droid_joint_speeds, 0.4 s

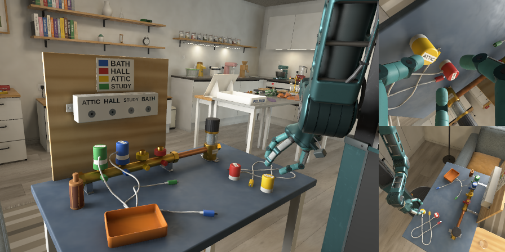R joints 122 9 92 -6 -101 -94, -46 -332 102, 49 -28 -83, 72 -40 56, 56, tips 0 -36 153, 31 18 152, -32 18 152. Torso joints 813. Base. Camera 388 324 395, -23 -94 -25, -97 22 6

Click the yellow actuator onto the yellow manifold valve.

[0.16, 0.06, -0.12, 0.01, 0.07, -0.15, 0.62, 0.000, 0.000, 0.000, 0.000, 0.000, 0.000, 0.000, 0.000, 0.000, 0.000, 0.000, 0.000, 0.000]
